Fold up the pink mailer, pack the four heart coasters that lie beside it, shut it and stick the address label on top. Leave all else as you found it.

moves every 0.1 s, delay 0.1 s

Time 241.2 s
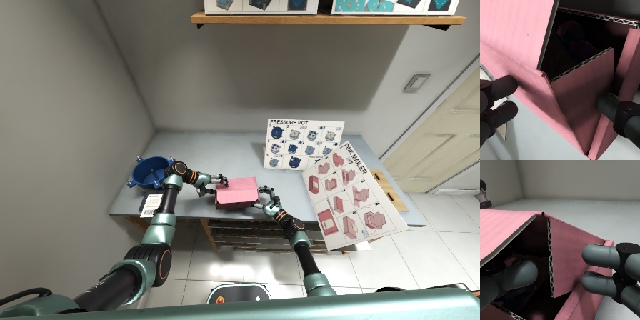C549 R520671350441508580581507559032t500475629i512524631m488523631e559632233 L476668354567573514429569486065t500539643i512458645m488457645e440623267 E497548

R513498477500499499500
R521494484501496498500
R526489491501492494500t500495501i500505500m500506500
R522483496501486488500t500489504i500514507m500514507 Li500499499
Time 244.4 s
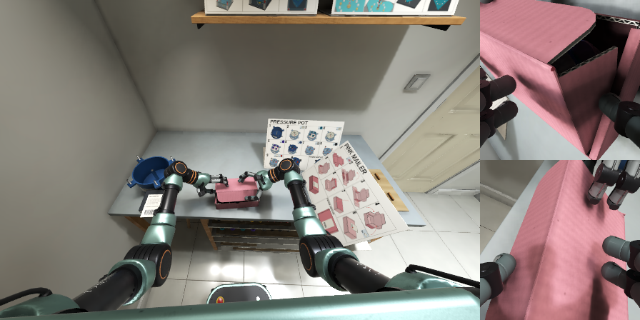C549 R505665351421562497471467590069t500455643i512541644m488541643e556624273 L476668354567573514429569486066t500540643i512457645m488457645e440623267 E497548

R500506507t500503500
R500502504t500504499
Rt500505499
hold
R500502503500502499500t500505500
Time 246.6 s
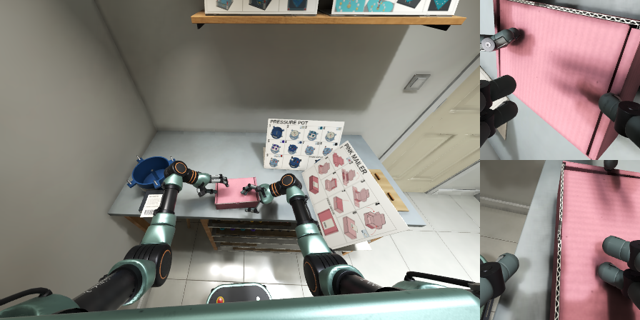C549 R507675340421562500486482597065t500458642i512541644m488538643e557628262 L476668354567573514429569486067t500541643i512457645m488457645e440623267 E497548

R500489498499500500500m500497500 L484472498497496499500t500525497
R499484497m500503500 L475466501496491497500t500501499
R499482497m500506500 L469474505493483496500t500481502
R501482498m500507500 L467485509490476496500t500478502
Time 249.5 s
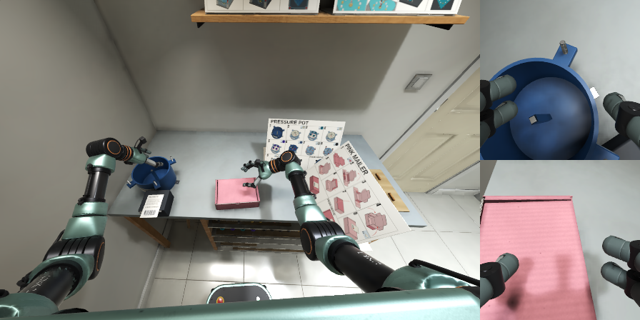C549 R506660364420560508500487599067t500458642i512541644m488541643e557619280 L398640375517581556583519447070t500544644i512457645m488457645e402611266 E497548

R502499499
L502499498
hold
hold
hold
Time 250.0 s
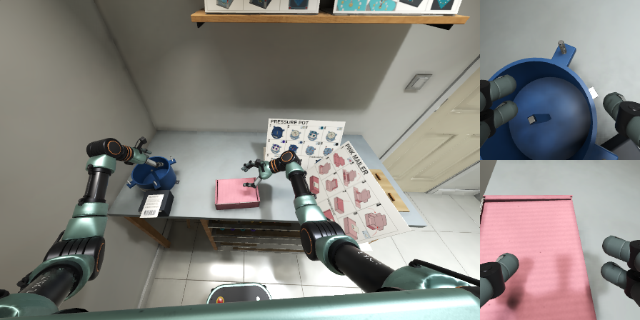C549 R507660364420560508500487599067t500458642i512541644m488541643e558619280 L398640375517581556582519447070t500544644i512457645m488457645e402611266 E497548

Lt500502501i500497501m500497501
Lt500511503i500489503m500489503
Lt500521503i500480503m500480503
Lt500523501i500480501m500479501
Lt500519499i500481499m500481499
hold
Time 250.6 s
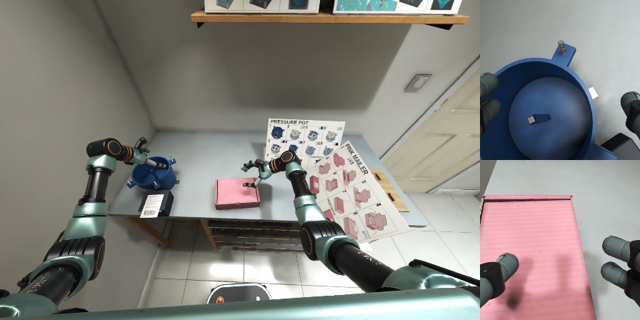C549 R507660364420560508500487599067t500458642i512541644m488541643e558619280 L398640375517581556582519447109t500564647i512438648m488438648e402611266 E497548

Lt500506499m500494499
Lt500501499
hold
Rt500497501i500503501m500503501
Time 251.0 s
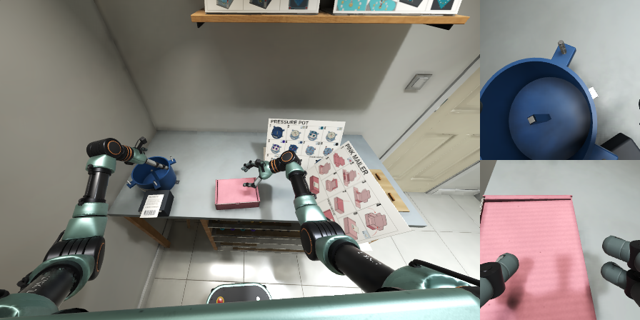C549 R507660364420560508500487599067t500458642i512541644m488541643e558619280 L398640375517581556582519447126t500575646i512426647m488426647e402611266 E497548

Rt500488504i500512503m500512504
Rt500480505i500523504m500518505
Rt500475502i500523502m500526502
Rt500479499i500519499m500517500
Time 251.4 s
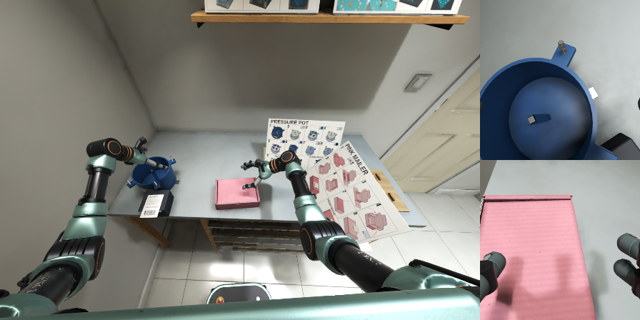C549 R507660364420560508500487599100t500441647i512559648m488557648e558619280 L398640375517581556582519447126t500575645i512426647m488426647e402611266 E497548

Ri500511499m500512499
Rt500494499m500506499
Rt500499500
hold
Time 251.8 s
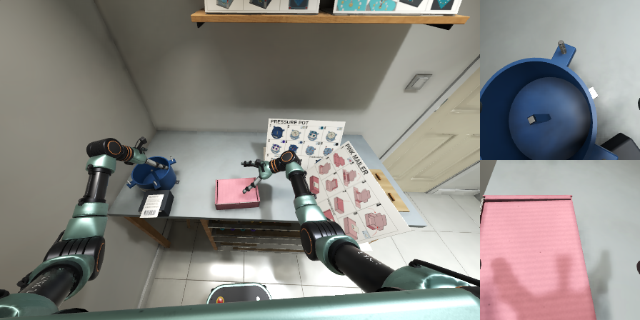C549 R507660364420560508500487599126t500424646i512574647m488574647e558619280 L398640375517581556582519447126t500575645i512426647m488426647e402611266 E497548

B499494504
B496482513
B494466524
R505499498500500501500 B491452533
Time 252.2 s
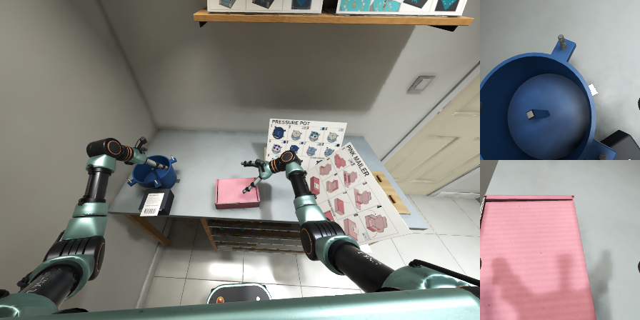C549 R508660363420560508500487599126t500425646i512574647m488574647e559619279 L399641375517581555583519447126t500575645i512426647m488426647e403611266 E497548

B490445538
B490443539
R500498499 B491448537
B493459530
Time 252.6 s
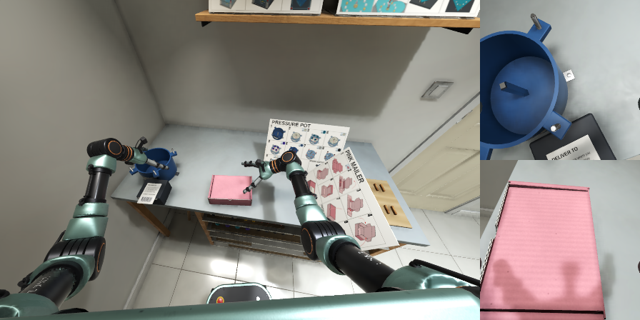C549 R506660364420559508500487599126t500425646i512574647m488574647e556619281 L398640375516581556582520447126t500575645i512426647m488426647e400612267 E497548

B496474519
hold
hold
hold
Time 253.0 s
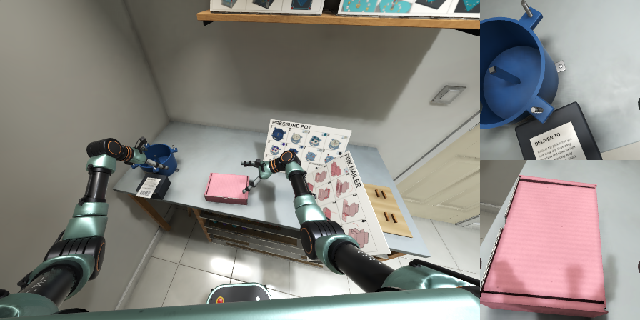C549 R506660364420559508500487599126t500425646i512574647m488574647e556618280 L397640375516582556582520447126t500575645i512426647m488426647e401611266 E497548

hold
hold
hold
hold
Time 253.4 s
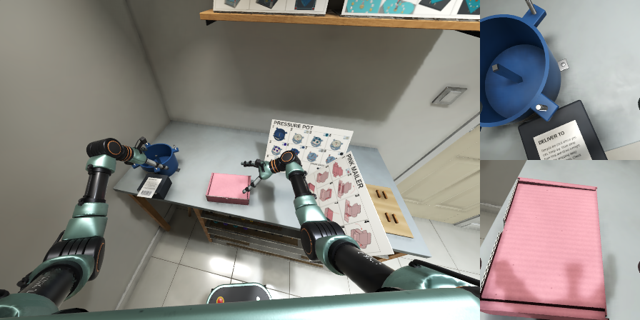C549 R507660364420559508500487599126t500425646i512574647m488574647e558619280 L398640375517581556582519447126t500575645i512426647m488426647e402611266 E497548

hold
hold
hold
L500500498500499500500
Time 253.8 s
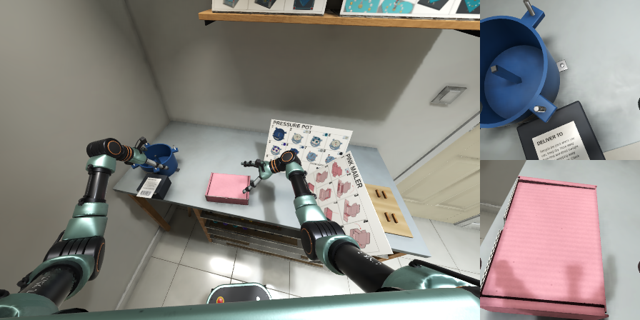C549 R507660364420559508500487599126t500425646i512574647m488574647e558619279 L398640375517581556582519447126t500575645i512426647m488426647e402611266 E497548

L496507494497495498500
L490515491494489496500
L485523487491484493500
L482527486490482492500
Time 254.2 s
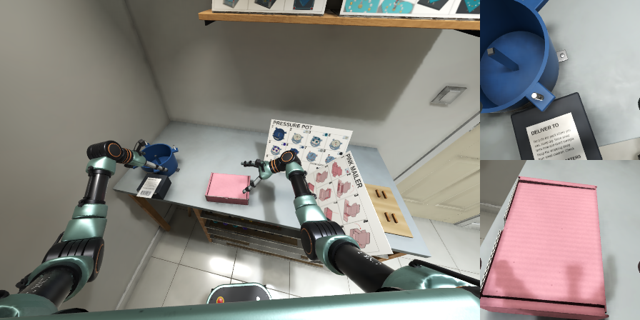C549 R507660364420559508500487599126t500425646i512574647m488574647e557619280 L395645373514584552588513455126t500575645i512426647m488426647e401612265 E497548

L480530485489481492500
L481531485489482493500
L486535488491485494500
L490540491494489495500
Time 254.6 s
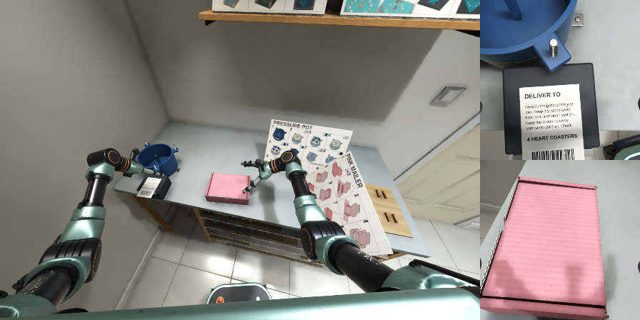C549 R507660364420559508500487599126t500425646i512574647m488574647e558619280 L387658367512590542598497478126t500575645i512426647m488426647e401611265 E497548

L496538495497494498500
L499534497
L501530498
L501524498500500500500
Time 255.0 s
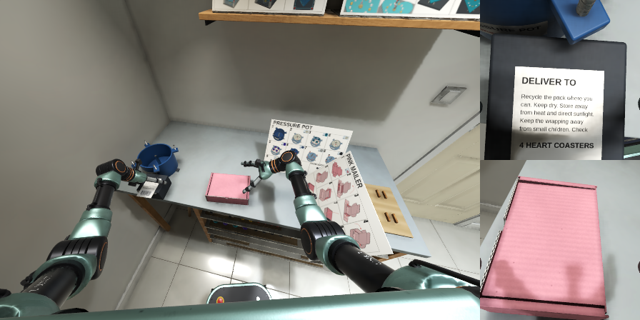C549 R507660364420559508500487599126t500425646i512574647m488574647e558619279 L385676365512591539599493486126t500575645i512426647m488426647e404612267 E497548

L501513499
hold
hold
Lt500499501i500504500
Li500505500
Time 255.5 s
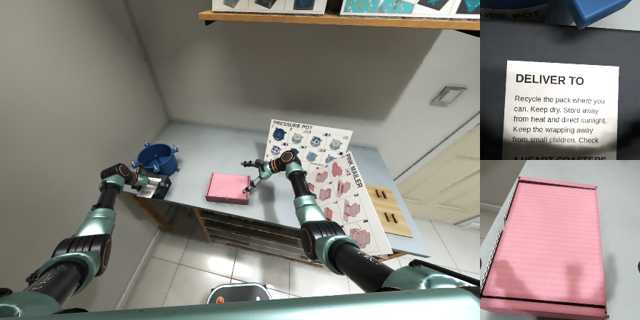C549 R507660364420559508500487599126t500425646i512574647m488574647e558619280 L385679365512591539599493486126t500575645i512431647m488425646e405612268 E497548

L501499499
Lt500499500i500504499
Li500504499
Li500504500
Lt500492503i500505502m500507503
Lt500477507i500516504m500519506
Lt500463507i500528504m500530507
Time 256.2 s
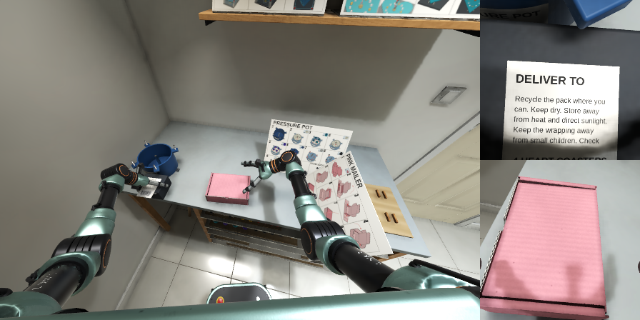C549 R507660364420559508500487599126t500425646i512574647m488574647e558619280 L385679365512591539599493486126t500574645i512434646m488425646e405612268 E497548

Lt500460505i500531503m500531506
Li500532503
hold
Li500533502
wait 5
L501499499
L501493499
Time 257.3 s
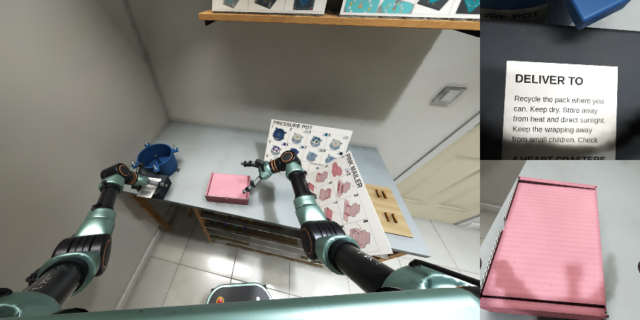C549 R507660364420559508500487599126t500425646i512574647m488574647e558619280 L385679365512591539599493486118t500568647i512435647m488432648e405612268 E497548

L500487499
L500480499
L501475499
L501478499t500464504i500530503m500526505
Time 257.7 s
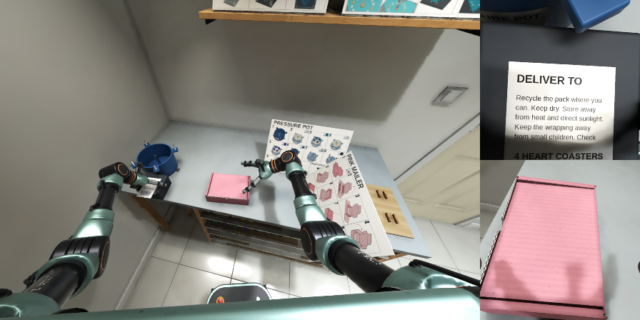C549 R507660363420560508500487599126t500425646i512574647m488574647e559618278 L386677363512592538599492486115t500567648i512435647m488433648e405612265 E497548

hold
L500480499
hold
L501486498
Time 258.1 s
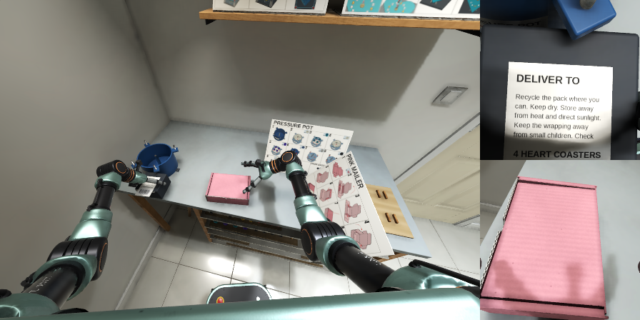C549 R507660363420559508500487599126t500425646i512574647m488574647e559619278 L386673364512591539599493486116t500566648i512434647m488433648e404612265 E497548

hold
L504491496
L514490491
L526490484501499500500
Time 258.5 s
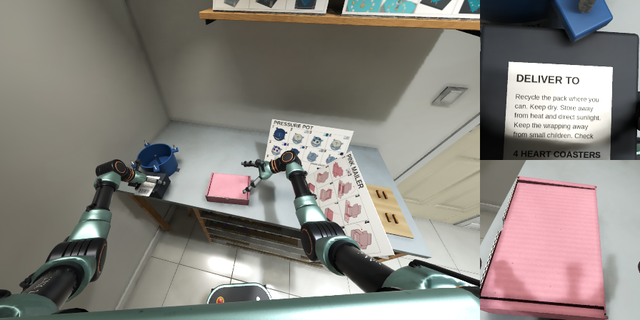C549 R507660363420560508500487599126t500425646i512574647m488574647e559619278 L386673364512591539599493486115t500566648i512434647m488433648e404612264 E497548

L537491482
L541490485501499500500
L543489491501499500500
L544490495
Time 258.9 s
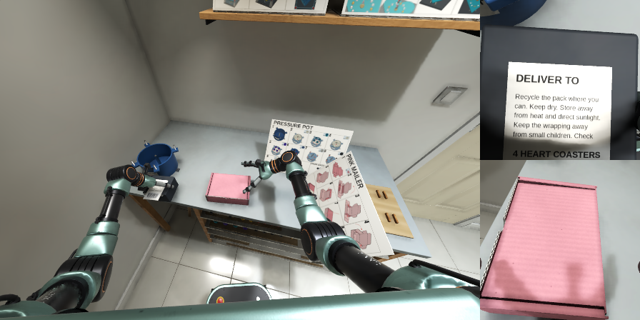C549 R507660363420559508500487599126t500425646i512574647m488574647e559619278 L400673358511591539599493488115t500566648i512434647m488433648e408619257 E497548

L543491499501499500500
L542491504
L537491513500499500500
L531490524
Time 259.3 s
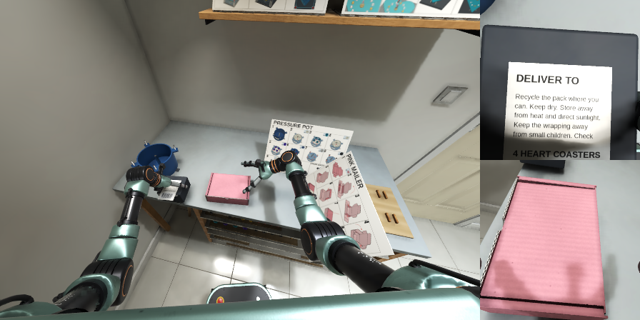C549 R507660363420559508500487599126t500425646i512574647m488574647e558619278 L417673359511591539599493490115t500566648i512434647m488433648e418623255 E497548

L525491530
L519492531
L512496524
L506500514
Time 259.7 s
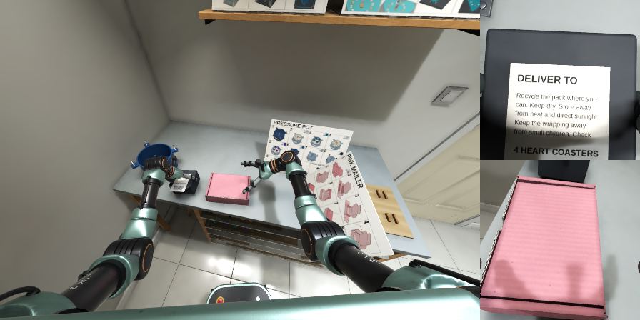C549 R507660363420559508500487599126t500425646i512574647m488574647e558619278 L426674371511592539599493490114t500565648i512434647m488433649e428620267 E497548

L502504504
L501509501
L500508500
hold
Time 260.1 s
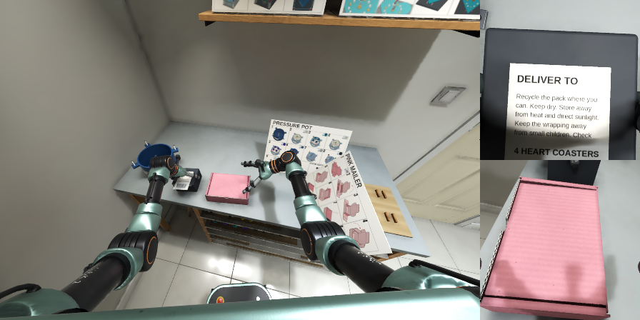C549 R506660364420559508500486599126t500425646i512574647m488574647e557619280 L427676376509591541599495490115t500566648i512434647m488433649e430619273 E497548

hold
L496507499
Rt500504500i500496500m500496500 L496512499t500474504i500523503m500519504
Rt500505500i500495500m500495500 L497512498t500491503i500507502m500506502
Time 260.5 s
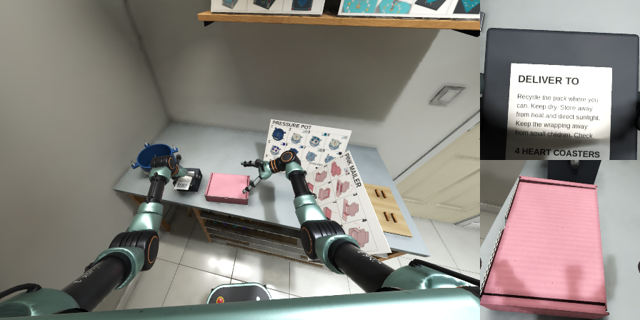C549 R506660364420559508500487599126t500425646i512574647m488574647e557618281 L427676376508591541599495490115t500567648i512435647m488434649e430618274 E497548

Ri500496500m500495500 L497511497t500499501i500498500m500498500
Rt500503500i500496500m500496500 Lt500499501i500496500
Rt500503500i500496500m500496500 L494503496t500498502i500495500m500498500
Rt500503500i500496500m500496500 L495490495499499499500
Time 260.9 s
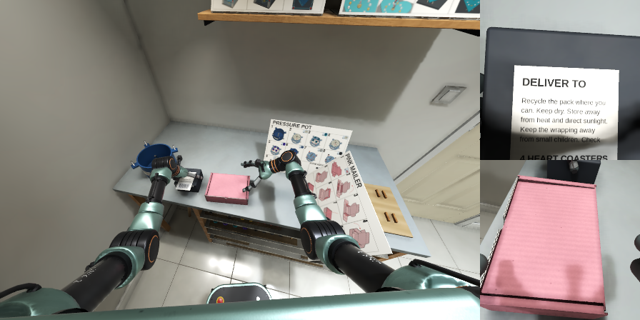C549 R506660364420559508500487599119t500431646i512567647m488567647e557618280 L428678376510591540599494489126t500576645i512433647m488433649e431618273 E497548

Rt500503500i500496500m500496500 L495477495t500493503
Rt500503500i500496500m500496500 L495469494501502500500t500492503
Rt500503499i500497499m500496499 L495471493503506500500t500501499i500502499m500499498
Rt500503499i500497499m500496499 L493481492507512500500i500510499m500506498
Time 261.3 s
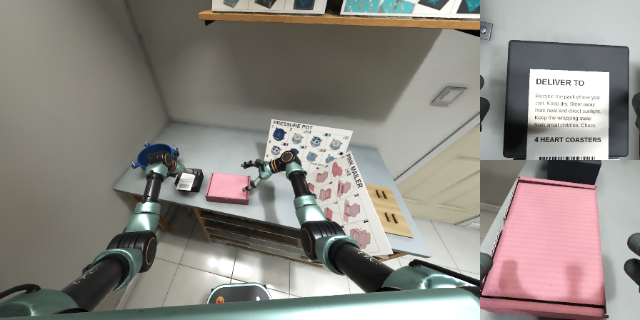C549 R507660364420559508500487599108t500436646i512561647m488561647e557619279 L427666375511590543599494486122t500570648i512431648m488432649e428619271 E497548

Rt500503500i500496500m500496500 L491492490511516500500t500505498i500510499m500507498
Rt500503500i500495500m500494500 L489498489513518501500i500510500m500508499
Rt500504500i500495500m500494500 L489497489513519501500t500501499i500511499m500510499
Rt500504500i500495500m500495500 L489496488513519502500i500511500m500511500
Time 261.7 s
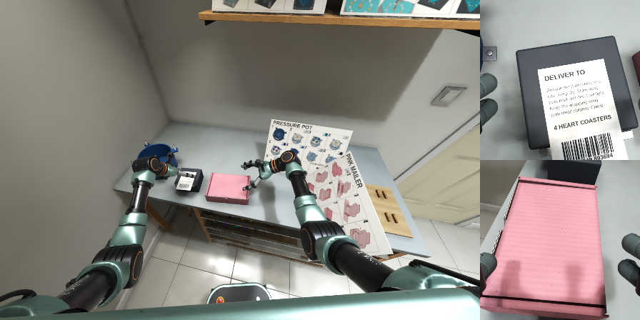C549 R507660364420559508500487599100t500439646i512557647m488555646e558619280 L424664372520583552594499465116t500575646i512443647m488441647e422622264 E497548

Rt500504500i500495500m500494500 L490497487513518502500i500511500m500511500
Rt500503500i500495500m500494500 L491497486513518502500i500512500m500512500
Rt500504500i500495500m500494500 L491496486513519503500i500512500m500511500
Rt500504500i500495500m500494500 L491496486513519504500i500512500m500512500
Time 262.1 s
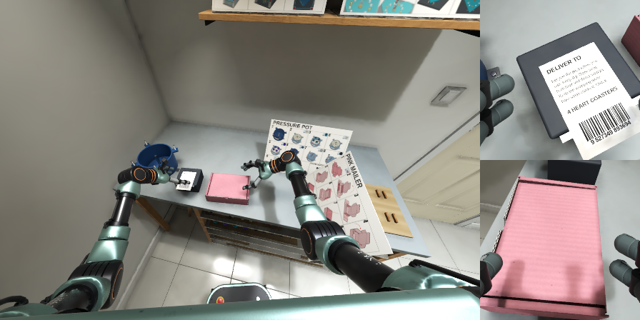C549 R507660364420559508500487599089t500444646i512551646m488548646e558619280 L420663368533573559581510442102t500575645i512457647m488455647e413622255 E497548

Rt500504500i500495500m500495500 L492496486514518504500i500512500m500512500
Rt500504500i500495500m500495500 L493497486514517503500i500512500m500512500
Rt500505500i500495500m500495500 L493497486515517504500i500512500m500512500
Rt500505500i500495500m500495500 L494498487515516504500i500505500m500512500
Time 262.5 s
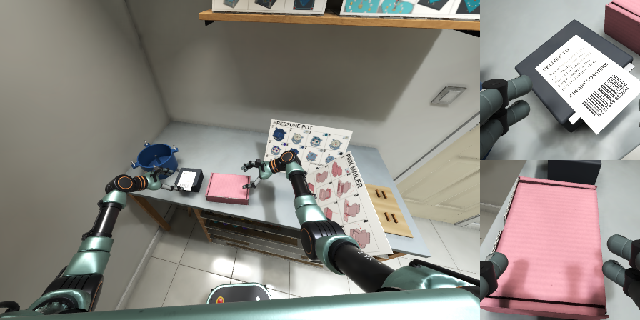C549 R507660364420559508500487599078t500448645i512545646m488542646e558619280 L417661362545564563563527428088t500575645i512472647m488469647e404621247 E497548

Rt500505500i500495500m500495500 L495499488516516505500i500505500m500506500
Rt500504500i500495500m500495500 L495501489517515505500t500497501i500501500m500501500
Rt500504500i500495500m500495500 L495502489518514506500t500481502i500508498m500506498
Rt500505500i500495500m500495500 L496504489518513506500t500488500i500502500m500502500
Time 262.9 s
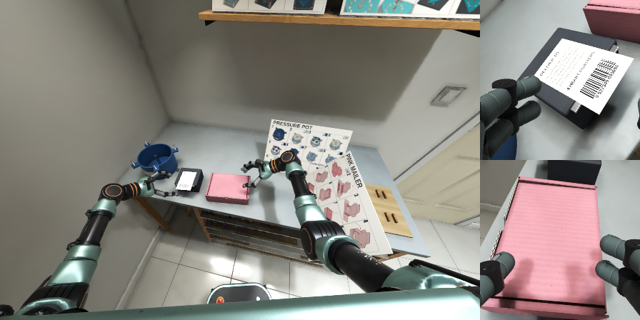C549 R507660364420559508500487599067t500454645i512540646m488537646e558619280 L414661358555552565544548425079t500573646i512477647m488477647e399619243 E497548

Rt500505500i500495500m500495500 L497505490519512506500t500485499
Rt500505500i500495500m500495500 L498507490519512507500t500484499
Rt500505500i500495500m500495500 L499508491519511507500t500482499
Rt500505500i500495500m500495500 L500510491520510507500t500484499
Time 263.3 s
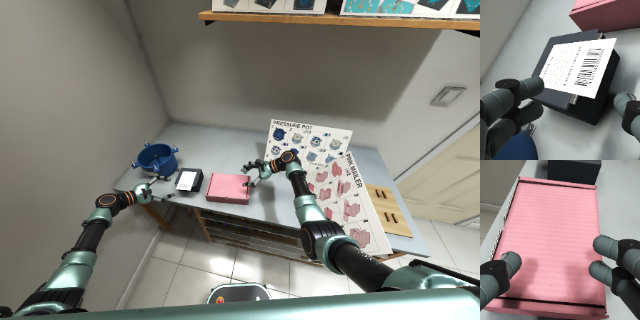C549 R507660364420559508500487599055t500460645i512534647m488531646e558619280 L413664354562540568527571434055t500551646i512479647m488478647e398619241 E497548

Rt500505500i500495500m500495500 L502510491520509507500t500488500
Rt500505500i500495500m500495500 L503511490520508508500t500488500
Rt500505500i500495500m500495500 L504511490521507508500t500488500
Rt500505500i500495500m500495500 L504512489522506508500t500488500
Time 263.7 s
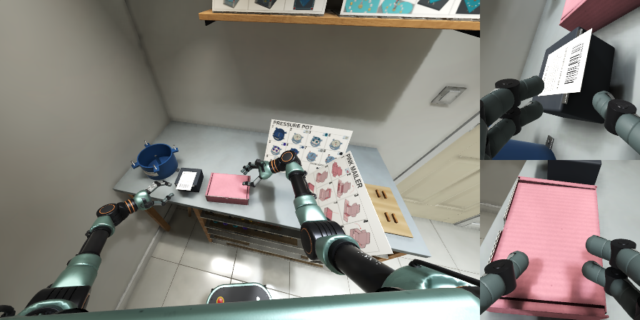C549 R507660364420559508500487599043t500466646i512528647m488525646e558619280 L413669351567527569512588455038t500534646i512479647m488478647e400620242 E497548

Rt500505500i500495500m500495500 L504510489521506507500t500494499i500505499m500506499
Rt500505500i500495500m500495500 L504509489519505506500t500483494i500514495m500515495
Rt500505500i500495500m500495500 L503506490516504505500t500497500i500501500m500501500
Rt500505500i500495500m500495500 L502503493509502503500t500490498i500504499m500504499
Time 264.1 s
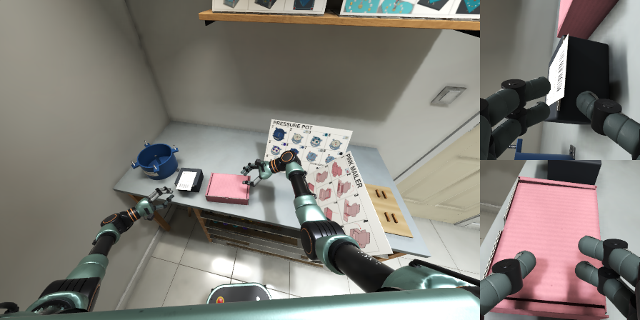C549 R507660364420559508500487599032t500472646i512522647m488519646e558619280 L415673347570513570501598481015t500519643i512487644m488487644e404621246 E497548

Rt500505500i500495500m500495500 Lt500504502i500492502m500492502
Rt500505500i500495500m500495500 Lt500504502
Rt500505500i500495500m500495500 Lt500505502
Rt500505500i500495500m500495500 Li500497501
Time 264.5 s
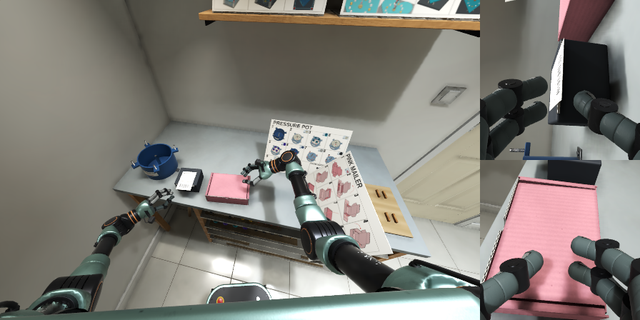C549 R507660364420559508500487599020t500478646i512516647m488513646e558619280 L415673346571510570499599486023t500521645i512481646m488481646e404621248 E497548

Rt500505500i500495500m500495500
Rt500505500i500495500m500495500
Rt500505500i500495500m500495500
Rt500505500i500495500m500496500
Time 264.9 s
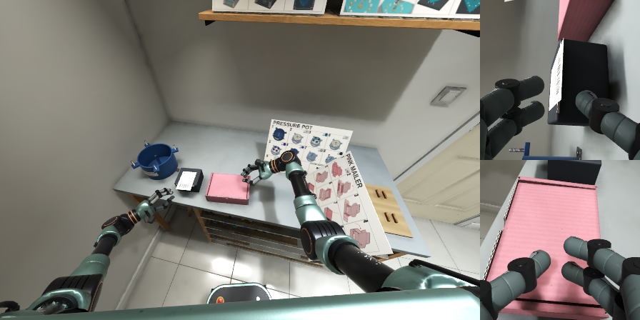C549 R507660364420559508500487599008t500484646i512511647m488508647e558619280 L415673346571511570499599486025t500522645i512479647m488480646e404621248 E497548

Rt500505500i500495500m500497500
Rt500505500i500496500 L504499501
Rt500505500i500497500 L512500508500501501500
Rt500505500 L520501515500502501500t500496500i500504500m500504500
